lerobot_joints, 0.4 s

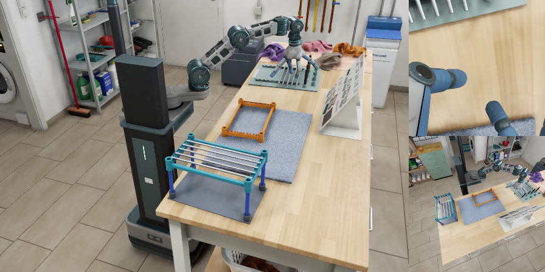R joints 60 -2 43 47 -1 85 86, 420 -578 1024, 5 -7 -100, -80 -61 1, 40, tips 0 -30 157, 124 0 138, 0 30 158, -124 0 138. Torso joints 572. Base. Camera -1407 -882 1812, 76 35 -55, 40 -92 -4
{"j1.pos": 59.6, "j2.pos": -1.7, "j3.pos": 43.5, "j4.pos": 46.7, "j5.pos": -1.5, "j6.pos": 85.1, "j7.pos": 86.3, "grip.pos": 25, "thumb_x.pos": 0.0, "thumb_y.pos": -29.8, "thumb_z.pos": 157.3, "index_x.pos": 123.7, "index_y.pos": 0.0, "index_z.pos": 137.8, "middle_x.pos": 0.0, "middle_y.pos": 29.6, "middle_z.pos": 157.5, "ring_x.pos": -124.1, "ring_y.pos": 0.0, "ring_z.pos": 137.9, "t1.pos": 572.4, "forward.pos": 0.0, "left.pos": 0.0, "turn_left.pos": 0.0}

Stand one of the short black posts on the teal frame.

{"j1.pos": 60.8, "j2.pos": -5.1, "j3.pos": 43.5, "j4.pos": 47.0, "j5.pos": 2.4, "j6.pos": 82.8, "j7.pos": 66.9, "grip.pos": 25, "thumb_x.pos": 0.0, "thumb_y.pos": -29.7, "thumb_z.pos": 157.4, "index_x.pos": 123.6, "index_y.pos": 0.0, "index_z.pos": 138.4, "middle_x.pos": 0.0, "middle_y.pos": 29.5, "middle_z.pos": 157.6, "ring_x.pos": -123.3, "ring_y.pos": 0.0, "ring_z.pos": 137.9, "t1.pos": 573.4, "forward.pos": 0.0, "left.pos": 0.0, "turn_left.pos": 0.0}
